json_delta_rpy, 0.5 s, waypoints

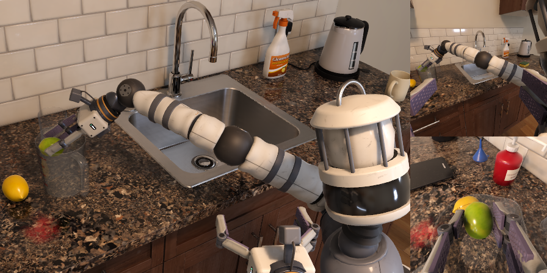R 736 -245 1048, 77 22 -60, 28 -96 0, 44. L 241 84 1203, 28 -96 -7, -96 -28 -1, 120. Camera 289 711 1746, 7 -84 -54, -99 -14 9

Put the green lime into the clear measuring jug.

{"right": {"position": {"x": 0.7, "y": 1.1, "z": -4.8}, "rotation": {"roll": -0.1, "pitch": 0.7, "yaw": 0.1}, "grip": 0.50}, "left": {"position": {"x": 0.1, "y": -0.2, "z": -0.1}}}
